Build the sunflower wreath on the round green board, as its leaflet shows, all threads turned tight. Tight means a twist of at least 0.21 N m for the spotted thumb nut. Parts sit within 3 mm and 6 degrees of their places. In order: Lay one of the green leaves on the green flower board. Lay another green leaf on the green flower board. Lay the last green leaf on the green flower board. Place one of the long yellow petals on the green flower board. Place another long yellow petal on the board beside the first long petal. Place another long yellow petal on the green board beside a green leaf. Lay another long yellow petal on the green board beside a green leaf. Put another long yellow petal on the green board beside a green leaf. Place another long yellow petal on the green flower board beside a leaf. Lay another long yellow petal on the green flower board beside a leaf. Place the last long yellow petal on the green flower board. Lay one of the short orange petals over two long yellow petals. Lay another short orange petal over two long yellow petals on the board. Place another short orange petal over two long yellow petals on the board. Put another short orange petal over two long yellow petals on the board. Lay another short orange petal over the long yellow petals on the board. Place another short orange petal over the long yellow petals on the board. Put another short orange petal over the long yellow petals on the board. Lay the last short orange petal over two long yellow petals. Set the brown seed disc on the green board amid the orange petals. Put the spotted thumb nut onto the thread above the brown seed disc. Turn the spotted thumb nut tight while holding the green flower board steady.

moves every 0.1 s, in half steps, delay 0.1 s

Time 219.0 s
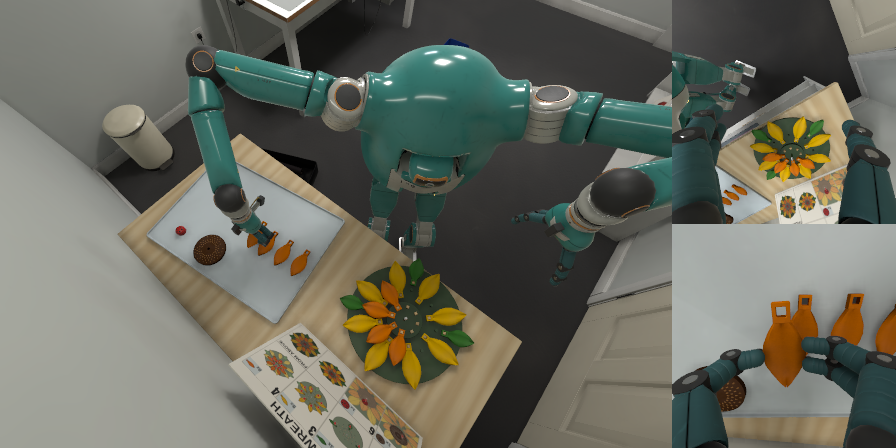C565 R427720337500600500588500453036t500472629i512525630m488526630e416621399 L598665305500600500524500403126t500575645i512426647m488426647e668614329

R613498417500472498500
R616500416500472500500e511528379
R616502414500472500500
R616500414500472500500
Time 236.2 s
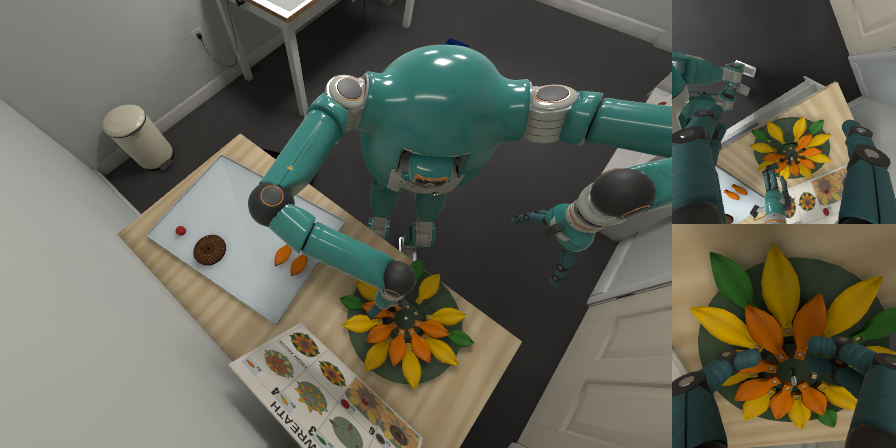C565 R518718289500600499576501565046t500468630i512531631m488531631e457639321 L598665305500600500524500403126t500575645i512426647m488426647e668613329

R372500567502564500500e394482587
R374500568502562500500e402480597
R374500566500562500500e414478606
R374502566502562500500
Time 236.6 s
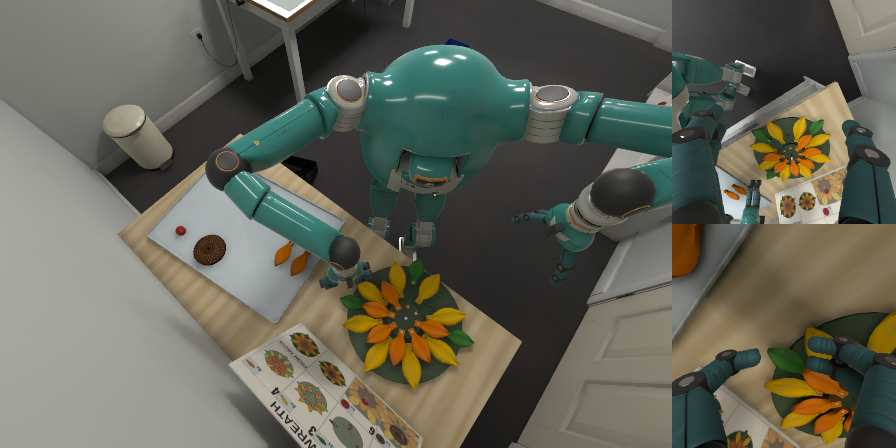C565 R490718303500600500597500523046t500468630i512531631m488531631e433635340 L598665305500600500524500403126t500575645i512426647m488426647e668613329

R372500565502562500500
R372510565502564500500
R377518564500562502500
R388522558500554502500
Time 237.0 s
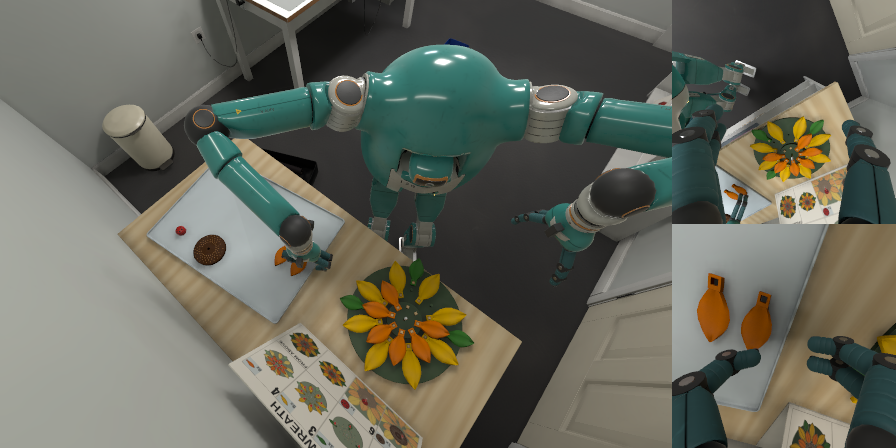C565 R463719317500600500597500477046t500468630i512531631m488531631e419631365 L598665305500600500524500403126t500575645i512426647m488426647e668613329

R404522550500544500500
R428522535500528500500
R454520522500512500500
R479514510
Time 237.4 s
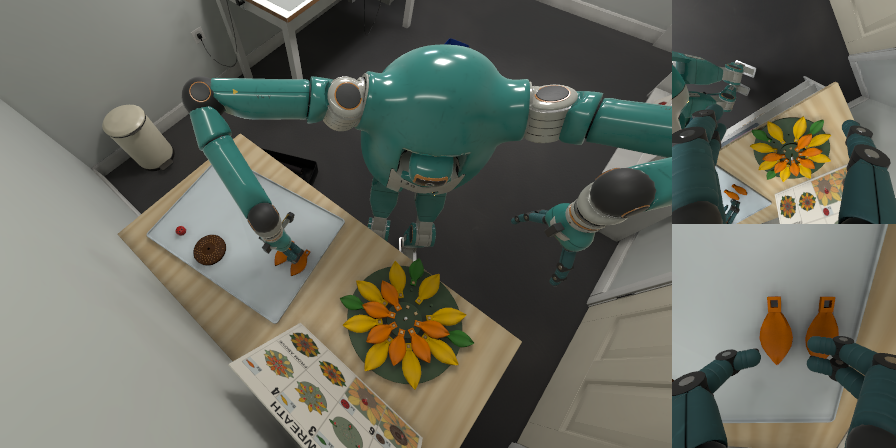C565 R445724326500600500587499451046t500468630i512531631m488531631e415627383 L598665305500600500524500403126t500575645i512426647m488426647e668613329

R493508503
R500506500
hold
hold
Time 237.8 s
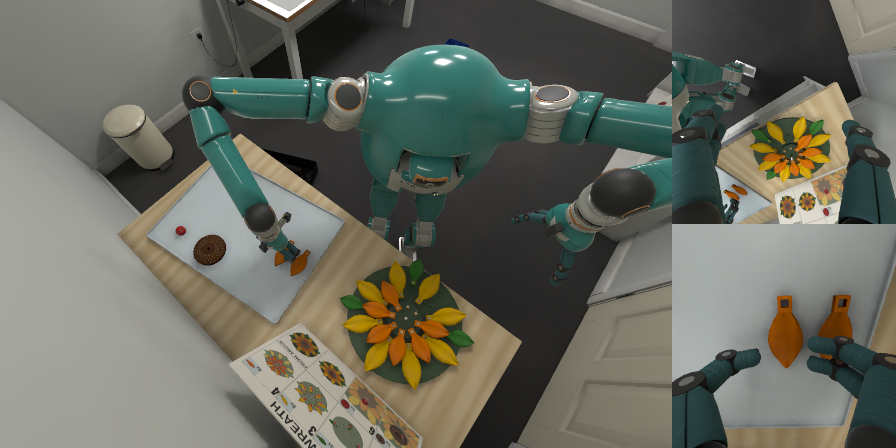C565 R443726327500600500587500451046t500468630i512531631m488531631e415627385 L598665305500600500524500403126t500575645i512426647m488426647e668613329

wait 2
R502510498502502500500
R504522501502504500500
R504528501
R502528500
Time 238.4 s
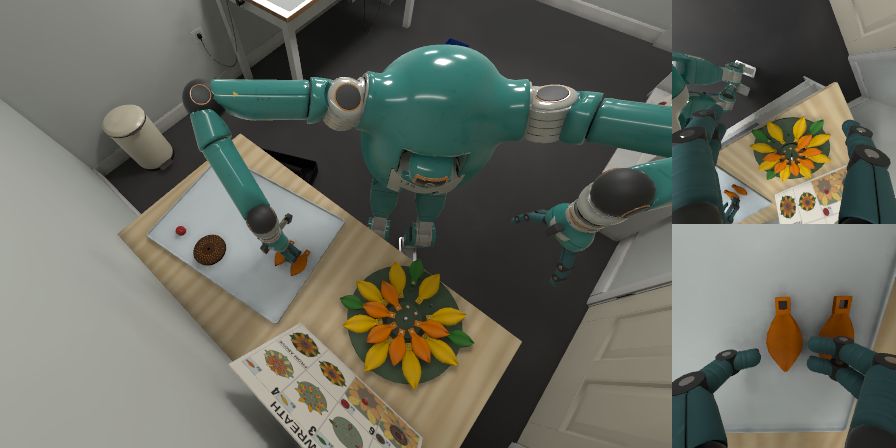C565 R444728327500600501586500449046t500468630i512531631m488531631e415629383 L598665305500600500524500403126t500575645i512426647m488426647e668613329

R500526500
R500522500
R500514502
Rm500501500
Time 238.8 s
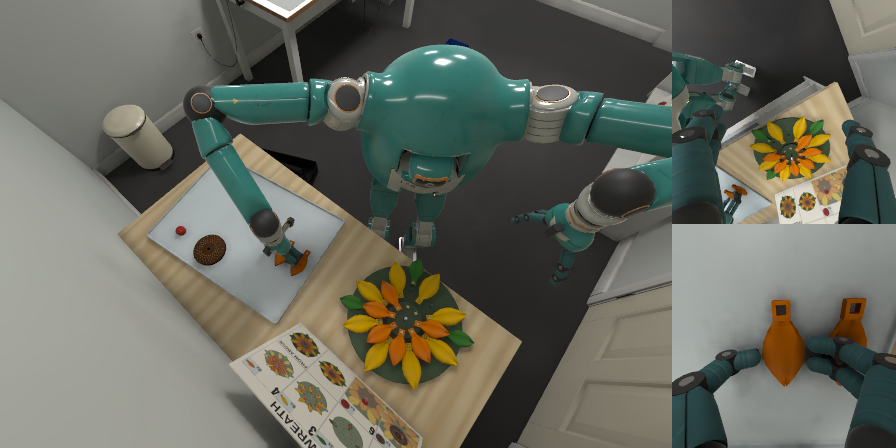C565 R444733327500600501586500449045t500468630i512531631m488530631e415631380 L598665305500600500524500403126t500575645i512426647m488426647e668613329

hold
R500502500500500502500
hold
hold
